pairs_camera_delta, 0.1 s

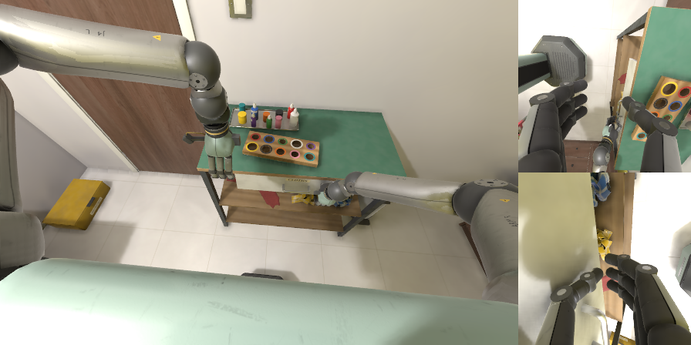R 291 111 920, 3 20 98, -8 98 -20, 3, tips 0 -11 145, 23 9 147, 0 9 146, -23 9 146. L -100 -23 604, 2 56 83, 10 -83 55, 52, tips 0 36 145, 23 -34 147, 0 -34 147, -23 -34 147. Base. Head 5 56. Camera 1491, 0 -56 -83

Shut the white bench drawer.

R: position x=-2 y=+6 z=-9 rotation rx=-1.1 ry=+0.0 rz=+0.0 grip=+3 thumb thumb_x=+0 thumb_y=-3 thumb_z=+1 index index_x=+0 index_y=+1 index_z=+0 middle middle_x=+0 middle_y=+0 middle_z=-1 ring ring_x=+0 ring_y=+0 ring_z=+0 | L: position x=+0 y=+0 z=+1 grip=+1 thumb thumb_x=+0 thumb_y=+0 thumb_z=+0 index index_x=+0 index_y=+0 index_z=+0 middle middle_x=+0 middle_y=+0 middle_z=+0 ring ring_x=+0 ring_y=+0 ring_z=+0 | base forward=+0 left=+0 turn_left=+0.0
